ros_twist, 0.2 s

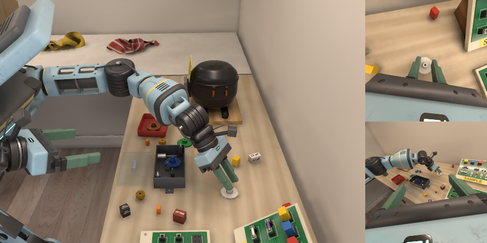R 444 -110 280, 66 69 -29, 73 -69 3, 110. L 767 88 43, 55 -22 -80, -37 -93 0, 27. Base. Camera 761 -724 742, -13 84 -53, 99 15 -1

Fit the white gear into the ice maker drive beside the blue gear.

right_twist: {linear: {x: 0.000, y: 0.000, z: 0.000}, angular: {x: 0.00, y: 0.00, z: 0.00}}
right_gripper: {position: 0.110}
left_twist: {linear: {x: -0.003, y: 0.005, z: -0.048}, angular: {x: 0.00, y: 0.00, z: 0.00}}
left_gripper: {position: 0.027}
cmd_vel: {linear: {x: 0.000, y: 0.000}, angular: {z: 0.00}}
